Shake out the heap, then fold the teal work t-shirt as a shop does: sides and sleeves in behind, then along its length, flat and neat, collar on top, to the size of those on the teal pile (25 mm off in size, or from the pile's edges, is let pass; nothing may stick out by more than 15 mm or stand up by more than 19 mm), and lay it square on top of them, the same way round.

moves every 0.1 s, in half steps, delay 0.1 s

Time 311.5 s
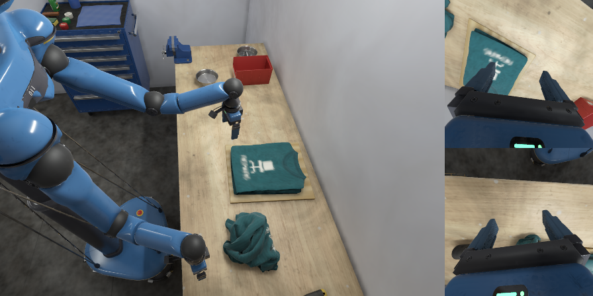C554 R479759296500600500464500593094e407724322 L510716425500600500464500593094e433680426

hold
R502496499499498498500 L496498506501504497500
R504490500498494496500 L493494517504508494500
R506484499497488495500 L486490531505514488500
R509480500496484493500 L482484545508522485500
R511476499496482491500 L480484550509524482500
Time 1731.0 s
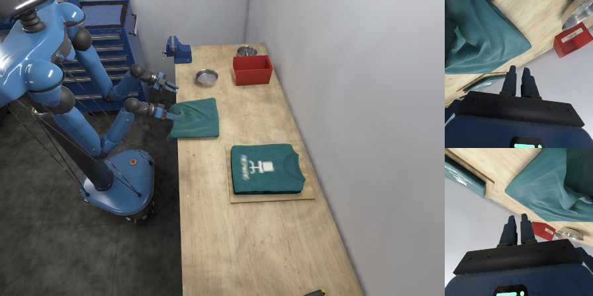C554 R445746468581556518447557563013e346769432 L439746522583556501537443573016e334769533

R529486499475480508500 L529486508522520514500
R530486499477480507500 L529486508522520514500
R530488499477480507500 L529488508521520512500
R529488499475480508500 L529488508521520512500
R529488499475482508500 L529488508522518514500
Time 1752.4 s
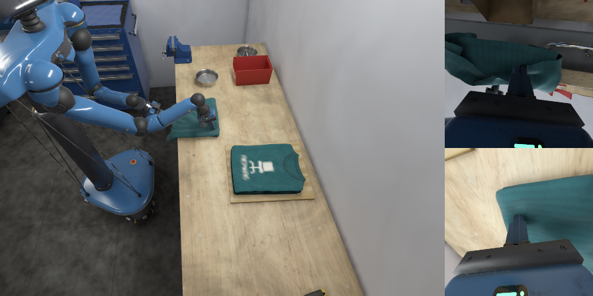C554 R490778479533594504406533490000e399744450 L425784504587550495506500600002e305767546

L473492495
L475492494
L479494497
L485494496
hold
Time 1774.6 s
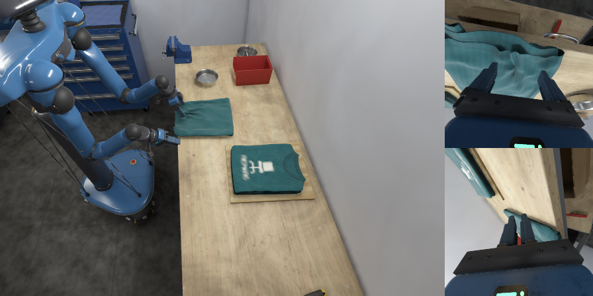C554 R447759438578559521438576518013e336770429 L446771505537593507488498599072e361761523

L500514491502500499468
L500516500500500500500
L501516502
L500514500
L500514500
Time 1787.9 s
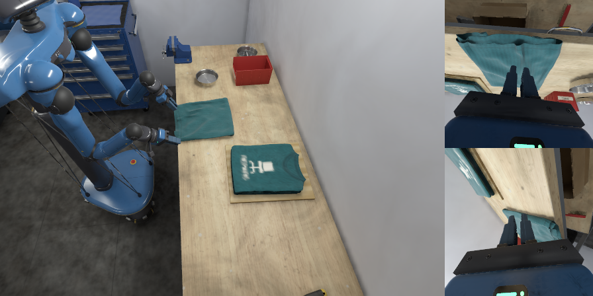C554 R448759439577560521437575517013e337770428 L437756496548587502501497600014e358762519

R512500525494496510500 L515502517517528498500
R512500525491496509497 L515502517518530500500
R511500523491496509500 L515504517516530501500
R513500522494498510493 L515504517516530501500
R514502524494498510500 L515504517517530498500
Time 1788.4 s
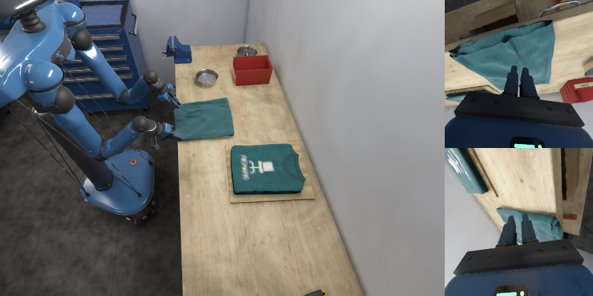C554 R451759446571568519430571509016e348769429 L442757501549587502528482594011e360761521

R512502525491496509500 L517504516517528498503
R511502523491496509500 L514506515518528500500
R511500523494496510500 L516506514516530501500
R512500525494496510500 L516508514516530501495
R514502524494498510503 L514508515517528503494
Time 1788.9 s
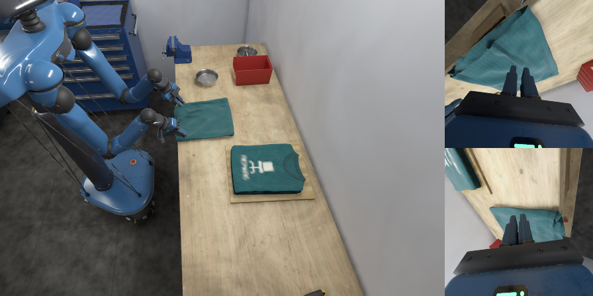C554 R455760452564575516423564502008e358768432 L446758505549587502553468578014e361761523

R512504525494498510503 L514506515517528503500
R512506525494498510503 L514508515515530504500
R512508525494498510503 L516510514516530506500
R512510525494498510496 L516510514518528505500
R512512525494498510500 L516510514517528503500
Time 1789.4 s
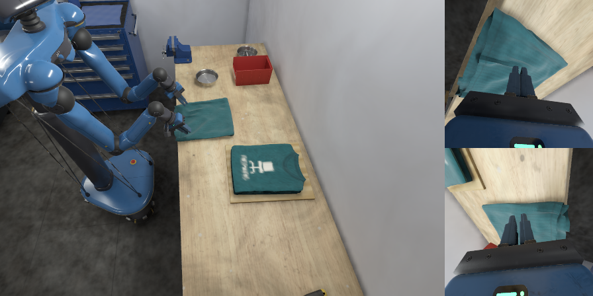C554 R459761459556582512418557496011e367765436 L450761509547588503574460554005e364760524

R511512523494498510489 L514512515517530503495
R511514522494498510500 L513514514517530503500
R511516522494498510500 L513518514515528504500
R510518520494498510500 L512520512516528506500
R510522515494498510500 L512524510516528506500
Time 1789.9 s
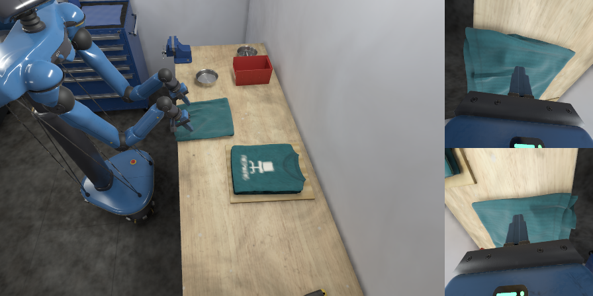C554 R462765466548588507413548491000e374762440 L455765513545589504586456525000e365759526

R508538512497500508500 L510538511511516504500
R507550510498500505500 L506552508504504503500
R503548505 L503548505
R501534502 L501532502
R500516500 L500516500
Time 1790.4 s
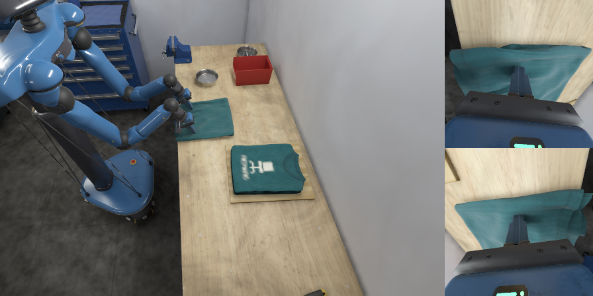C554 R464776469542591505410542489000e374762442 L457776516542591506590458510000e364760527

hold
hold
hold
hold
R498502501
hold
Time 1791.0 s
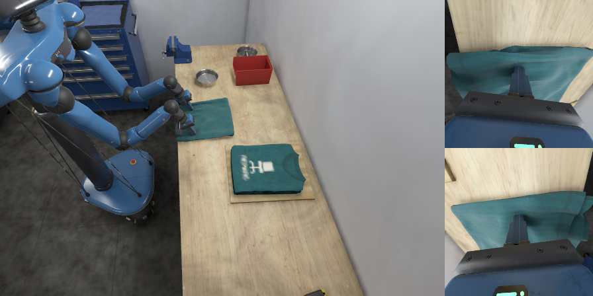C554 R464778469542590505410543489000e373762441 L457778516542591506590458510000e363761527

L500504500
R497504499 L498506501
R492504502 L494504501
R487502504 L488504503
R482502504 L487504506
R480502505 L486502507
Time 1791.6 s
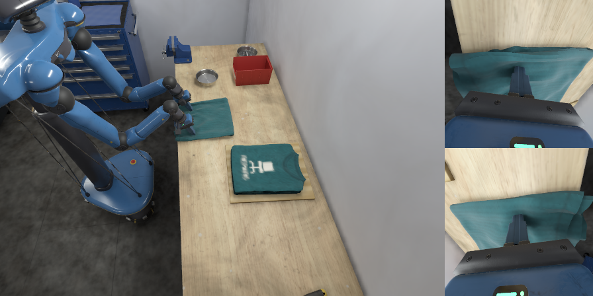C554 R463778469543590505410543489000e372763441 L456778516542590506590457510000e361761527

R480502505 L486504507
R482504504 L486504507
R482502504 L486502507
R480502505 L485504505
R481504507 L485504505
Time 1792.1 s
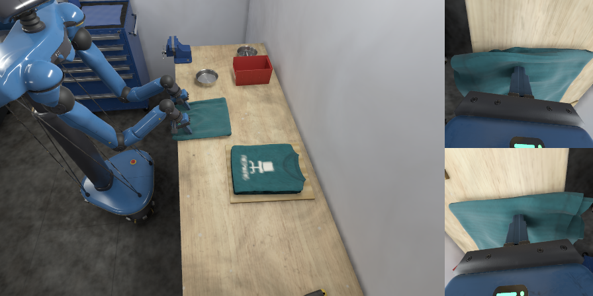C554 R457778471543590505410543489000e368764441 L452778518542590505590457510000e358763528

R483502506 L486504507
R482502504 L486504507
R482502504 L487502506
R488502503 L491504504
hold
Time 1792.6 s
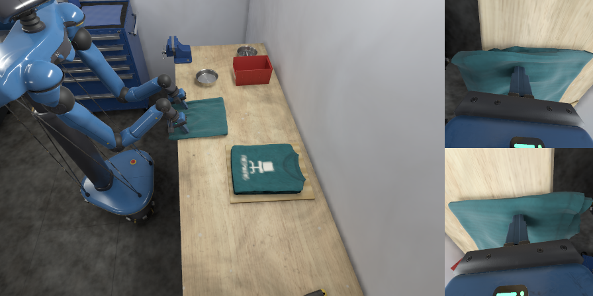C554 R453778472543590505410543489000e366765440 L449778519542590505590457510000e355764529

hold
hold
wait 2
R497486499501500497500 L496486502499500498500
R496468500501500493510 L494468501500500491510
R489454501502500486507 L488454499502500486507
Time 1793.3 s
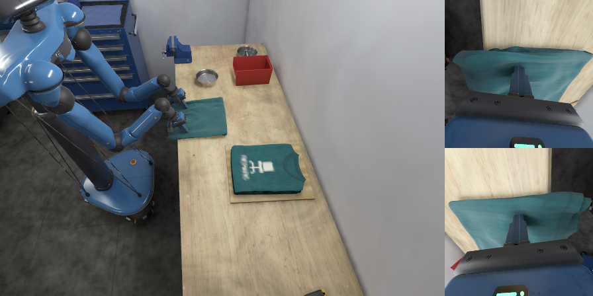C554 R453776472544590505411544490000e365765440 L448776519544590505589456510000e354764529

R482448500504500480513 L481446498502500481513
R474456497503500474500 L471452496501500475500
R466466494503502470522 L464466495503500470512
R456472492504502467500 L457474494504500467500
R450476493504500467520 L450476493504500467510
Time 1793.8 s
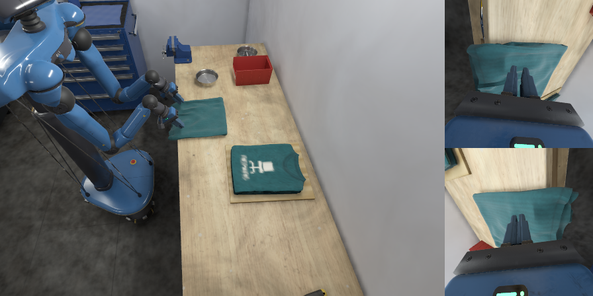C554 R446764471563577507423564492016e351769435 L441765518563577507577437509022e340768531

R450484493502500468500 L448482494504500467500
R452490492504500467506 L453490494504500467506
R454500493504500467500 L457500494502500468500
R456510492504500467507 L457510494504500467507
R459520493504500467500 L459520493504500467500
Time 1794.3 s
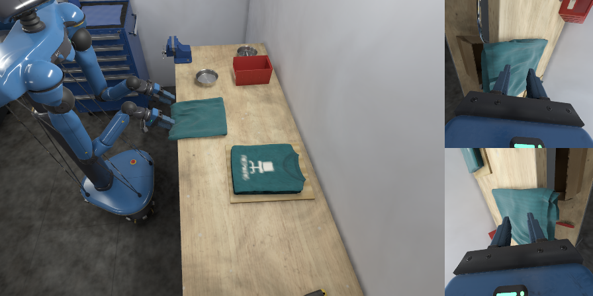C554 R434761469582556509444583494035e331769422 L429761517582557509556418507035e318769538

R461528492504500467505 L460528495504500467505
R464534495504500467500 L464534495504500467500
R467538496503500470504 L469538495502500468504
R472544498504500471500 L473544495503500470500
R477548498503500474500 L476548496503502474500
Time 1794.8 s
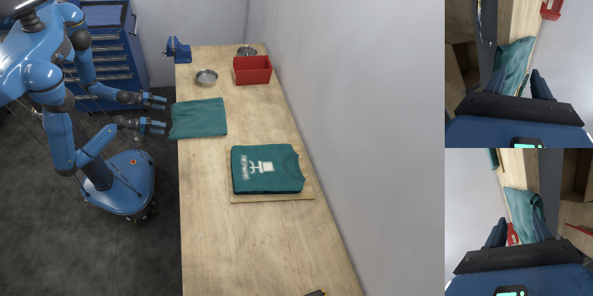C554 R423769468595529510472596497051e316762401 L418769515595528511528404504051e297764554

R484542499503498479500 L481542498503502479500
R488530499503498483500 L488530499501500484500
R495516498 L495516498
hold
R500500500 L500500500500500500500
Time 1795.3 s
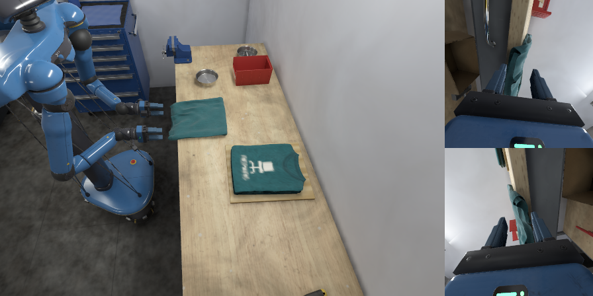C554 R419779467599511512489599499051e317760395 L414779514599511511511401502051e296761560

hold
R500500500500500500503 L501500502500500500503
R507506501499502498500 L506504504
R512512503499502498508 L512510507501498497508
R521512506499500498500 L520514510
R528514507500500496500 L527514509501500497500
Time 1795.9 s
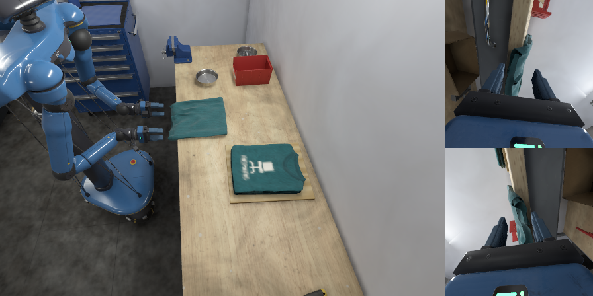C554 R420780468599510511490599499051e317761396 L415780515599510511510401501059e296762558

R531510505 L530508507501500497500
R531504505 L529504506
R533500504 L531502505
R535500503 L533500504
R535500503 L535500503
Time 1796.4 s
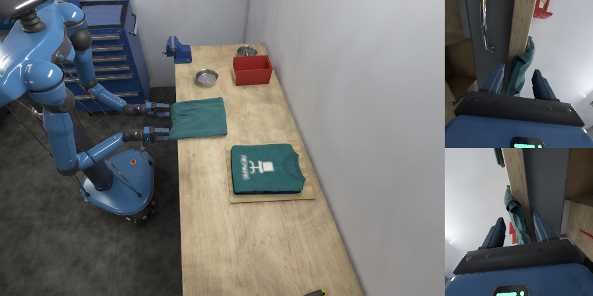C554 R430782469599508511492600499059e318764406 L424782517599509511509400501059e298765550

R533500504 L535500503
R529500504 L530498503
R521498503 L521500503
L510500502
R503500501
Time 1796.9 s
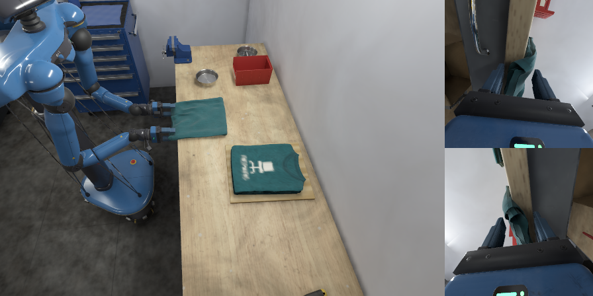C554 R437782470599508511492600499059e320766411 L432782518599509512509400501059e302766546

R500500500
hold
R499498498500500500486 L500500500500500500486
R498496501 L499496498
R496494502501500502472 L498494496500500500472
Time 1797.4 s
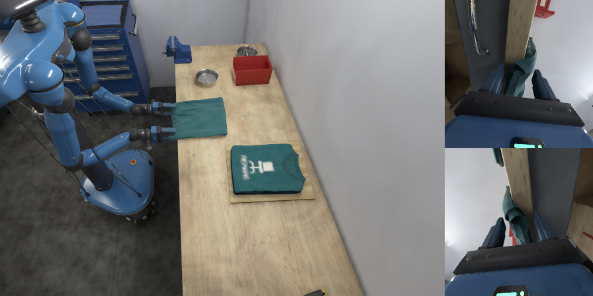C554 R437782470599508511492600499059e320766411 L432782518599509512509400501059e302766546

R496492500 L496494497
R496492500500500500469 L496494500500500500470
R496492500 L496492500
R496494500500500500490 L496492500500500500491
R496494500498500501491 L496494500500500500491
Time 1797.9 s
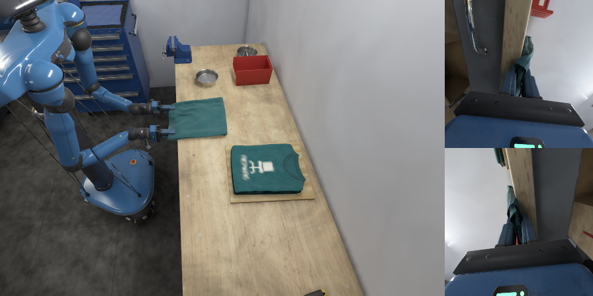C554 R436780470599509511491600499012e320766410 L431780518599509511509400501011e302766546

R495496498498500501495 L496496500500500500495
R496496497500500500495 L496496500500500500495
R497496499 L497496499
hold
hold
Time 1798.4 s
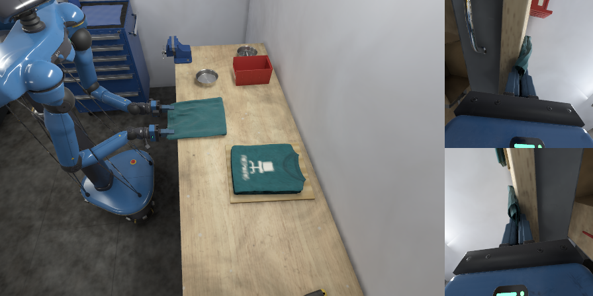C554 R435779470599509511491600499008e319765409 L430779518599509511509400501008e301766547

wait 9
R496500500 L496498500
R490498498 L491498500
R486498498 L484498499
R483498497 L481498498
R481496498 L479496499
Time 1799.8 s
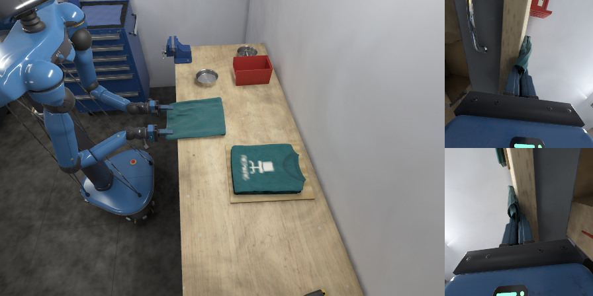C554 R433779470599509511491600499008e318765408 L428779517599509511509400501008e300765548

R480496496 L482496500499500498500
R480498496502500499500 L481498498
R483498497 L479498499
R483498497 L480496501
R481498498 L482496500
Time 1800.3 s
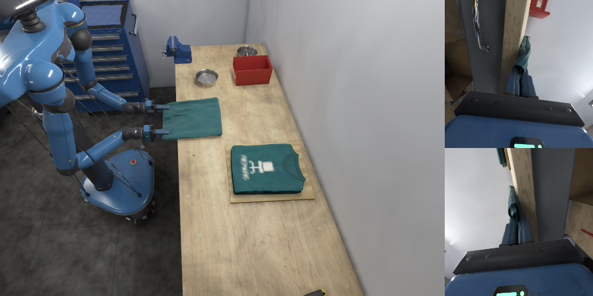C554 R428778469599509511491600499008e317763404 L422778517599508511508400501008e297764552

R486498498 L486498498
R490498498 L490498498
R495498498
L498500501
hold
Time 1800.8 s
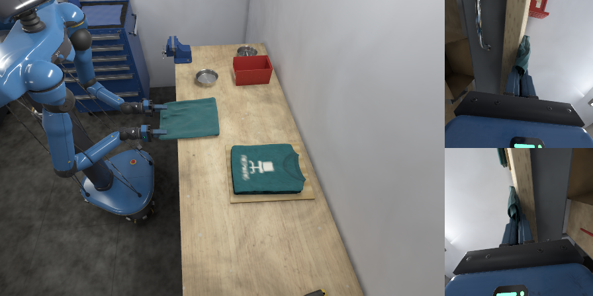C554 R425778468599509511491600499008e317762401 L420778517599508511508400501008e296763554

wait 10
R500490500499500503500 L500490500501500502500
R501480502500500504500 L503478501500500504500
R505470502499500507500 L505468502500500509500
R509462500498500510500 L509462500499500512500
R512458501499500512500 L512460501499500512500
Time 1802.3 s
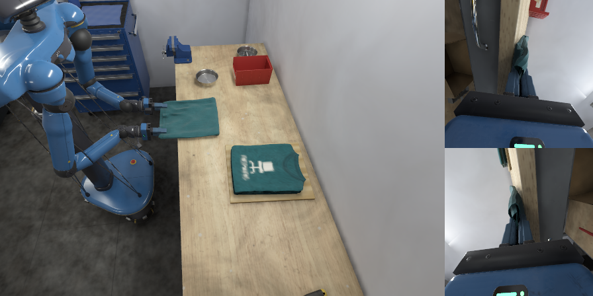C554 R426774469599512511488599499008e316762401 L420774517599512511512401501008e295763554

R514460502499500512500 L514460502499500512500
R516462501499500512500 L517460503499500512500
R519462502499500512500 L519462502497500512500
R521462503497500512500 L521462501497500512500
R524464504498500514500 L523464502500500513500
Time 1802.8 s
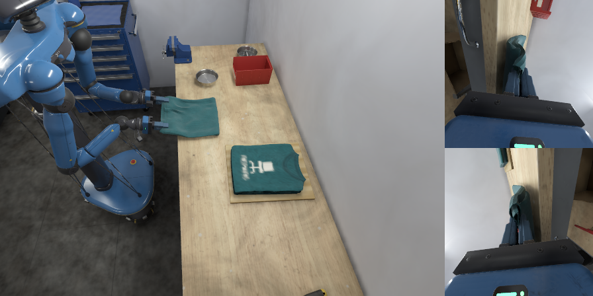C554 R430763469597523511477597498008e318764407 L424763518597524511524403503008e299765549

R526464503500500513500 L526466503500500513500
R526464503499500512500 L526466503498500514500
R524466504497500512500 L523466502497500512500
R523466502498500514500 L523464502499500512500
R526466503500500513500 L526466503500500513500
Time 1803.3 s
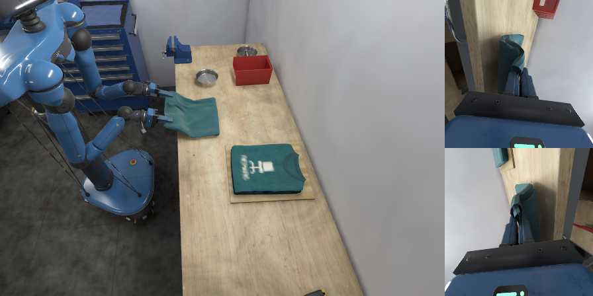C554 R437754470593535511465594496008e327768418 L431754518593536510535407504008e311769541

R528466502498500514500 L526466503498500514500
R528466502497500512500 L528468502498500514500
R526468503499502512500 L529470504499498512500
R523476502498502510500 L523476502500498509500
R516482501499500507500 L514482502499500507500
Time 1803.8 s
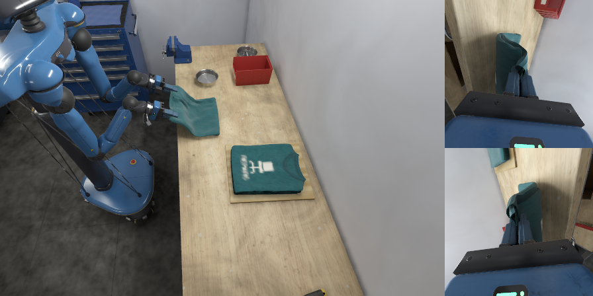C554 R444745471588547510454589495008e342770431 L439745519588547510546412505008e330770533

R507490501500500504500 L507488501
hold
hold
L498500501
hold
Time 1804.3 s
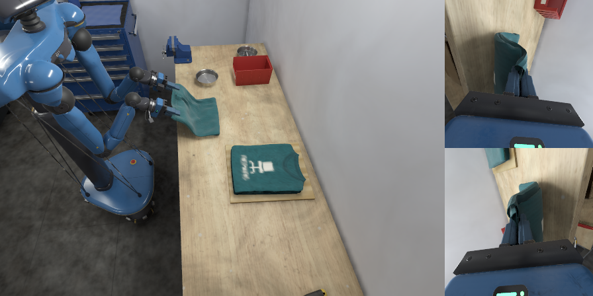C554 R446743471586550510450587494008e348769434 L441742519586549510549413505008e336769531

hold
hold
R499498498
hold
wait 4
R494506501501500497500 L493506499
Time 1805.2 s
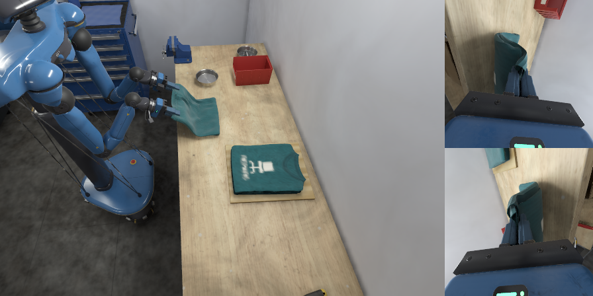C554 R446742471586550510451587494008e348769434 L441742519586549510549413505008e335769531

R488514499502500495500 L487512500500500496500
R480520496500500491500 L481520498500500491500
R473524495501500488500 L474528497501500488500
R472528498501500488500 L472530498503500488500
R474530497501500488500 L474530497503500488500
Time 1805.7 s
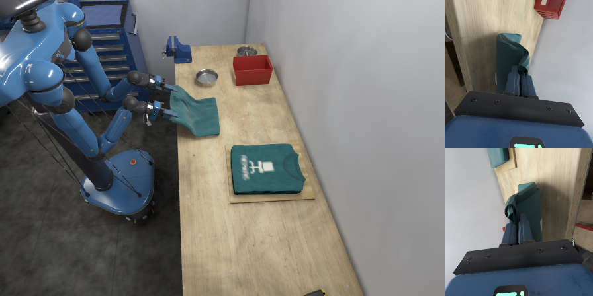C554 R442747470589544510456590495008e339770428 L437747519589545510544410505008e325770535

R476532496503500488500 L476532496501500488500
R478532495503500488500 L477532498501500488500
R479532497500500487500 L477532498501500488500
R477532498500500487500 L477532498501498488500
R477534498503500488500 L477532498502498486500
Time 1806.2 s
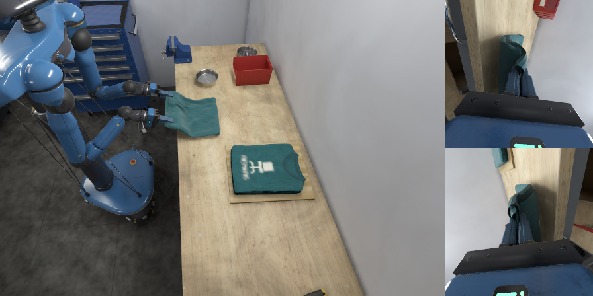C554 R436755470594533511467594496008e325768416 L430756518593534511534406504008e309768542

R479534497503500488500 L477534498502500486500
R479534497502500486500 L478534500501500488500
R479534497500500487500 L479534499501500488500
R481534498500500487500 L481536498502500486500
R486536498503500488500 L486536498502500486500
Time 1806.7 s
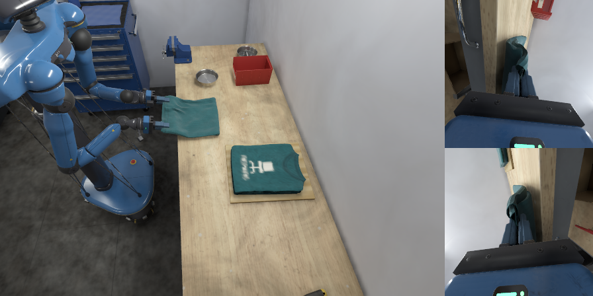C554 R430765469597521511479598497008e317764406 L424765518597522512522403503008e299765550

R488538497503500488500 L488536499501500488500
R488536499501500488500 L488536499501500488500
R493530499500500491500 L490530498502500490500
R496522500501500493500 L493522499501500493500
hold
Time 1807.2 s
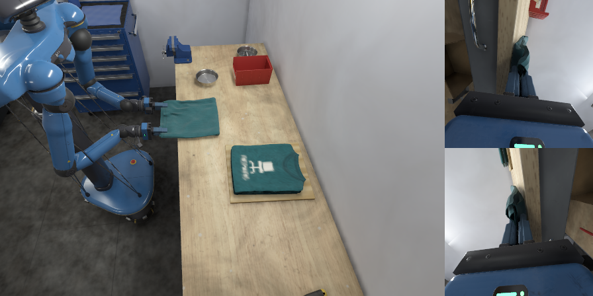C554 R426775469599511511490599499008e316763402 L421775517599511512511401501008e296763554

hold
hold
hold
R500500500 L500500500
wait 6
R500496500
R499494498499500498510
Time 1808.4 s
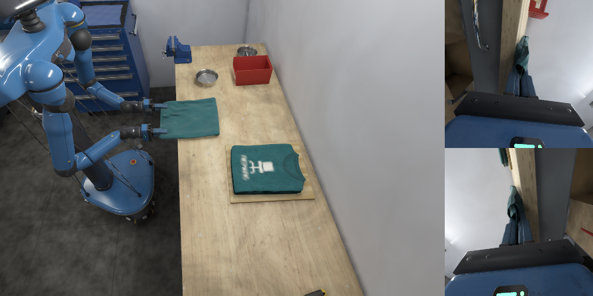C554 R426776469599509511491600499008e316763401 L420776517599510512510400501008e296763554

R499496498499500498508
R500496500500500500515
R500494500
R498494501
R493496499
